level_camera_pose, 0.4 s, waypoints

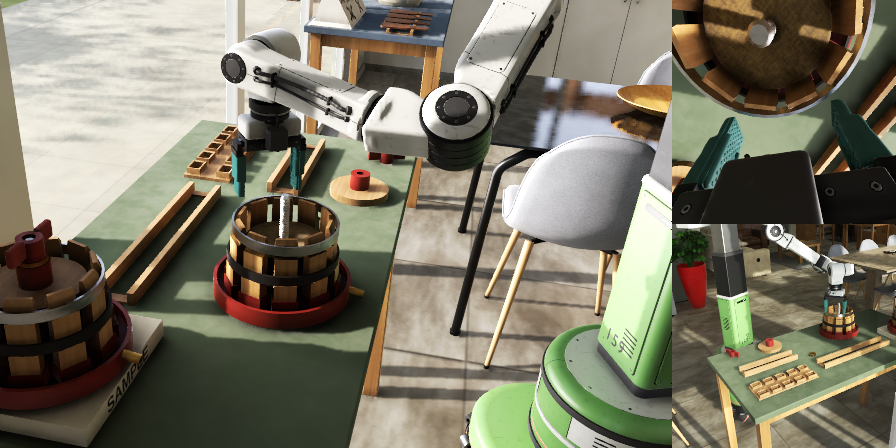R -83 523 1125, 0 100 0, -91 0 -41, 91. Base. Camera 692, 3 47 88, 100 -7 0
R479631531500600500409500459091 B500500500

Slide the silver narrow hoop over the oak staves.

R480632531500600500409500459091
